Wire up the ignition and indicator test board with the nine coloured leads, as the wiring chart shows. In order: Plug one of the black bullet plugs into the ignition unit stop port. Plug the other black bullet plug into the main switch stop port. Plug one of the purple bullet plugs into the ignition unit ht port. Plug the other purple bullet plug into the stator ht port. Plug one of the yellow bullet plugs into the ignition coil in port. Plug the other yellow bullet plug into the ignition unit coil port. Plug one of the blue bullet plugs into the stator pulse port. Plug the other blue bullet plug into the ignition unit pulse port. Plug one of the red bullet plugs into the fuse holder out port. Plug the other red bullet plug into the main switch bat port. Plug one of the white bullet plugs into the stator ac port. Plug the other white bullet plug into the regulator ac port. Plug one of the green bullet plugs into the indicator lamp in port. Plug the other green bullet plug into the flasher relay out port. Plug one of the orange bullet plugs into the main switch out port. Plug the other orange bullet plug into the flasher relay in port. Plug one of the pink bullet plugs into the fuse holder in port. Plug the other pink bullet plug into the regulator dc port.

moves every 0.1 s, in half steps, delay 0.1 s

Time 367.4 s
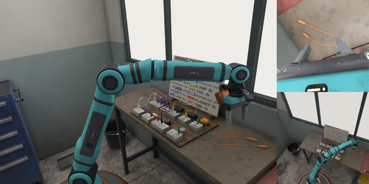C523 R603629453506599486409500460080

R570498487471458482500
R571498486472458480500
R569498486475460480500
R565498487476462481500
R547496491484472485500
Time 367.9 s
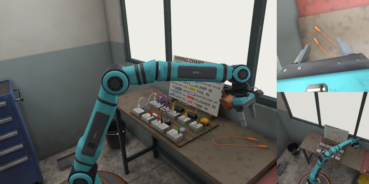C523 R618630451524593472424500435080

hold
hold
R501496499
R499496499499498499500
hold
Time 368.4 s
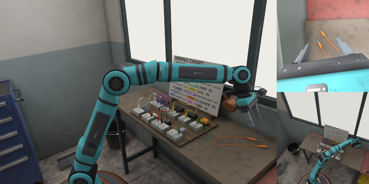C523 R621630450530591470429500429080

hold
R506518492496488496460
R513538484494474492460
R519556476493462490460
R522564474492456488471
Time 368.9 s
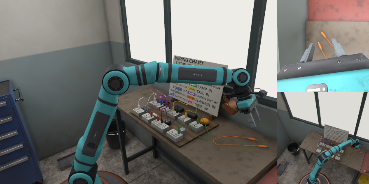C523 R623634448535589471436500423037

R522566474491454486500
R524566475492454486500
R524566475493456485500
R523566476494456485500
R519570480496462487500
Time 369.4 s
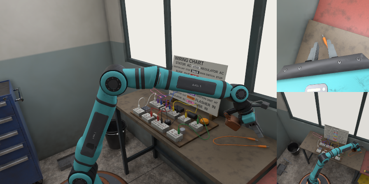C523 R628647444550584479461500408026

R513570484497470488500
R507558491
R503544495
R499526496499496498500
hold
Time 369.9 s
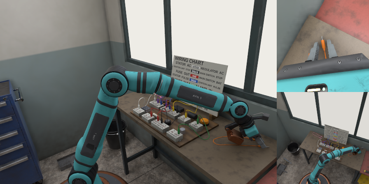C523 R630657442556581485474500404026

hold
R498498499500500500474
hold
hold
hold
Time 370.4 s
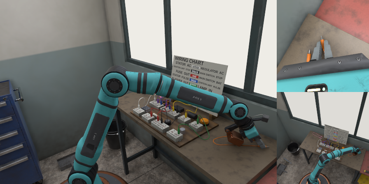C523 R630659442556581485474500403010

R498494499
R498486499
R496472499
R492454500
R488442503
R488450503
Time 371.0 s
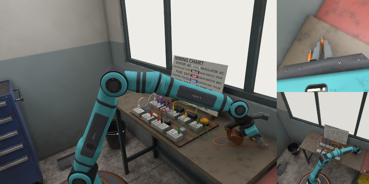C523 R630655442556581485474500403010

hold
hold
hold
R498494499
hold
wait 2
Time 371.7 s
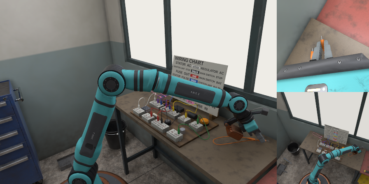C523 R629650442556581485474500403010

R491476496503512510500
R481454493507526519500
R475432490509536526500
R472424490511542528500
R471422491513544529500
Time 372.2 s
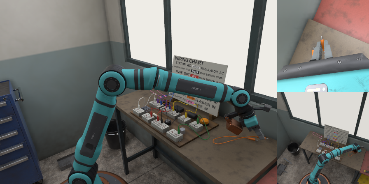C523 R626643441545587481461500408010

R471422493514544529500
R470420493517544530500
R471418494519544529500
R471418495522544526500
R472420496522544526500
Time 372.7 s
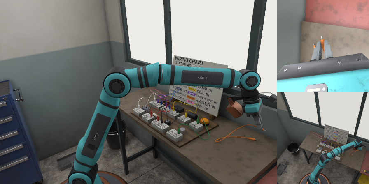C523 R621629440523596481436500423010

R472420497525546524500
R472418496523544522500
R472418498524544521500
R473418501526544519500
R474418501528544519500
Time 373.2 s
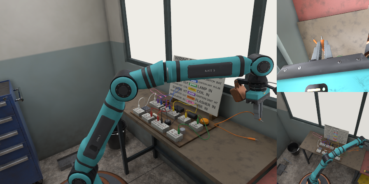C523 R616614440505600492417500444010

R474418499529544517500
R475418499531544514500
R475416500532544512500
R478416501533544510500
R478416500532544510500
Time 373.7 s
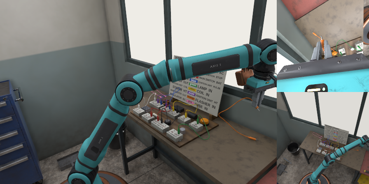C523 R612599440497599512405500470010

R481416500533544508500
R479416501533544506500
R482416500534544503500
R482414502534544501500
R482414501532544498500
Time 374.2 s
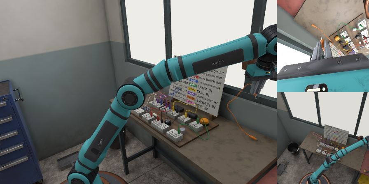C523 R609584441499594533400500498010

R484414500534542499500
R484414499532542497500
R486414497533544493500
R486412498533544491500
R485412497532544489500
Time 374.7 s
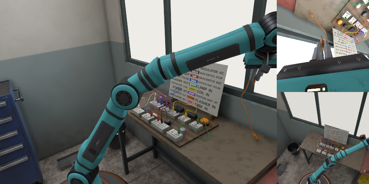C523 R607570441511587549403500523010

R486412495532544487500
R487414494529544486500
R484418487528546485500
R478424477526546484500
R474434464523548483500
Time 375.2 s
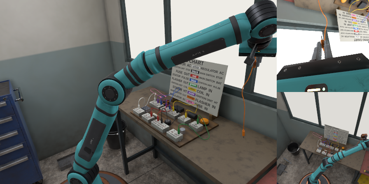C523 R605555440533574558413500550010

R468448452520548483500
R461472437517550483500
R456502428515550483500
R450546427512546486500
R450586437507538490500
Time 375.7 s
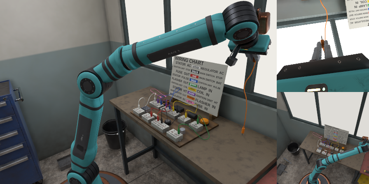C523 R599548430558562553433499574010

R447618467504528493500
R443632501
R431628534
R420618559
R409600578499502502500
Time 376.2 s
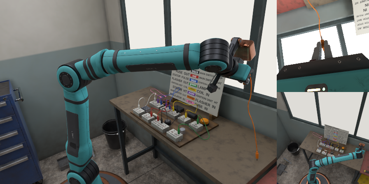C523 R590569427568558546444500583010

R399584589
R393572595
R393566597
R392566599
R393568597
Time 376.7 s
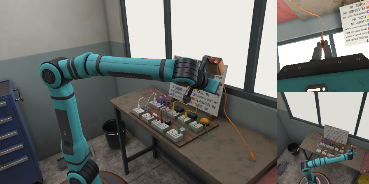C523 R572585444568558545445500584010

R393570597
R394572595
R397574595
R398578593
R399580591
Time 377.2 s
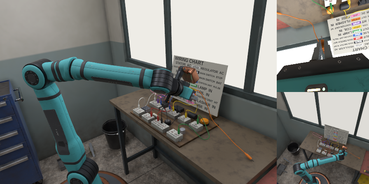C523 R552599462568558545445500584010

R399582591
R399584592
R399586592
R401590588
R407594583
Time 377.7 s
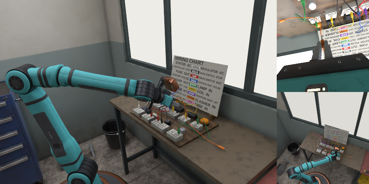C523 R532616481568558545445500584010

R426600566
R448604547
R469598525
R485582512
R493556503
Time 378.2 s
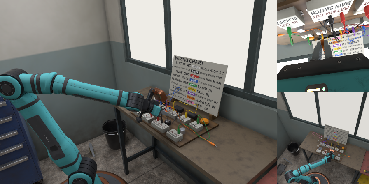C523 R523635491568558545445500583010

hold
hold
hold
hold
hold
R498498499
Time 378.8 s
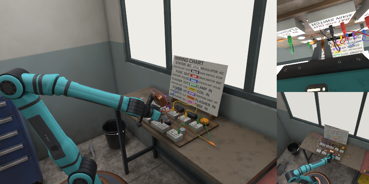C523 R522639491568559545445500583010

hold
R497504498
R493516496501500498500
R493524493
R493528493
R496526495501500498500
R497526498
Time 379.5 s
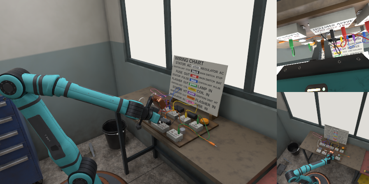C523 R521643490568558545445500583010

R498524499
R498524499
R498524499
R498526499
R498522499
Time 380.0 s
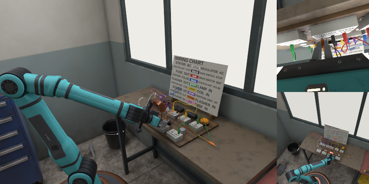C523 R521646490569557545445500583010

hold
R498512499
R498500499
R498496499
hold
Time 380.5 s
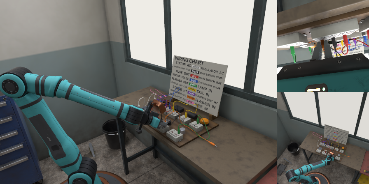C523 R521648490569557545445500583010

hold
hold
hold
R498496499500500500510
hold
hold
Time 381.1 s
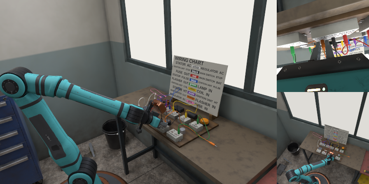C523 R521648490568558545445500583020

hold
R492484494
R477460485
R472428477499496502500
R482396473497490505500
R503392471492482512500
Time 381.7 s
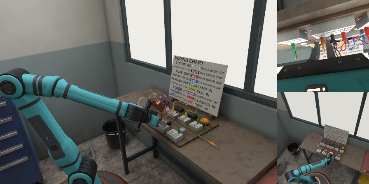C523 R519642488568558546444500583020

R526414469488472518500
R540442465482464522540
R548464464480458523540
R551474462478456523540
R550478462477456522529
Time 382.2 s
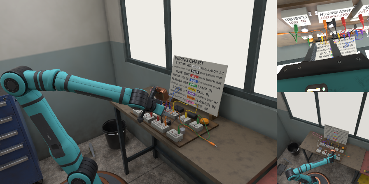C523 R523628484554568551431500573051

R551480461474456522500
R549484462473456520500
R550490463473456517500
R550496463472456516500
R551500464471456514500
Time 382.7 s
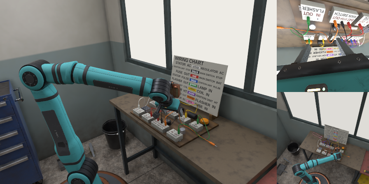C523 R533625476527583549412500548080

R549502464471456513500
R548504464469456509500
R548506463467456508500
R548506465466456506500
R549506465466456506500
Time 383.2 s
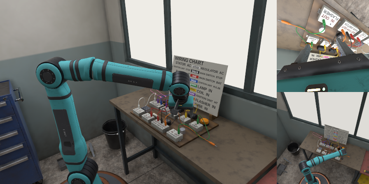C523 R542626470510592539403500524080

R548506465468456504500
R548504464468456502500
R548504465468456498500
R548502466468456496500
R548504464466456494500
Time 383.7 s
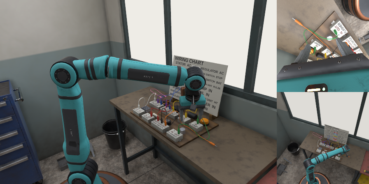C523 R551627464499598520400500495080

R548502463467456492500
R547504463467456492500
R547502465467456491500
R547502466470456489500
R549502464471456486500
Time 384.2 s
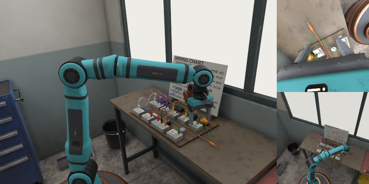C523 R560628457500600498406500467080

R548502463470456483500
R547500463471456482500
R547498464472456480500
R547498463473456478500
R547498465475458477500
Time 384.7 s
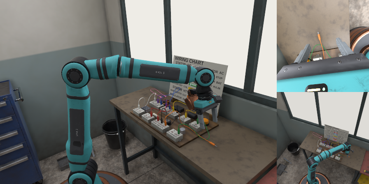C523 R571629450515597480420500439080

R545500467478458477500
R537498471481466480500
R524498482487476487500
hold
hold
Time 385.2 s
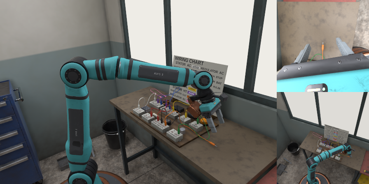C523 R578630445531591474436500424080

hold
hold
R492532512500498497460
R487568526500498497460
R483600537499496498460
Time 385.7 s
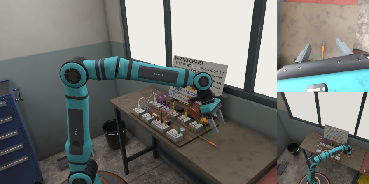C523 R578633446533591474438500422055

R482614542499496498478
R481612538500496500500
R485604532
R489584521
R493562510
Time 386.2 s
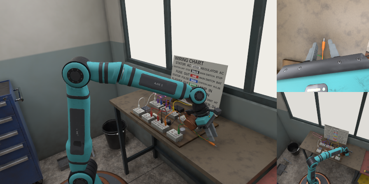C523 R576653453534590474439499421033

R495538504
hold
hold
R497500500500500500467
hold
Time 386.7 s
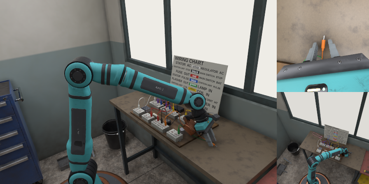C523 R575658453534591474439500420030

hold
hold
R497494500
R497486500
R496472501
R492454503
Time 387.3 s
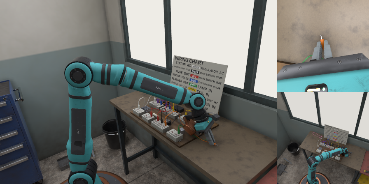C523 R575658453533591474439499420009

R489442506
R491450504
hold
hold
hold
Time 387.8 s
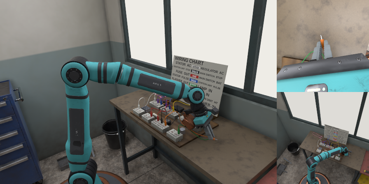C523 R574650454534591474439500420009

R497496500
hold
R497492500
R497462500
R497426500
R491394502505506504500
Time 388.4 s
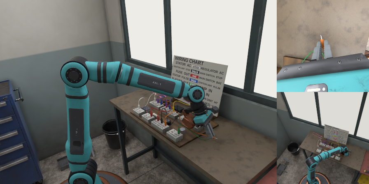C523 R574648454534591474439500420009

R485384507509516508500
R477406510515526516500
R473436514519534521500
R469464516522540523500
R467478517525542523500
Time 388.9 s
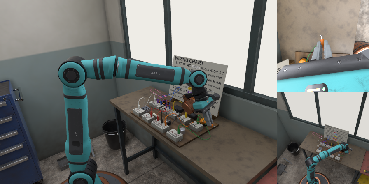C523 R571631456522595478428500431009

R465484516527544524500
R464486517529542522500
R465486516530544520500
R464486517531542519500
R466484517533544515500
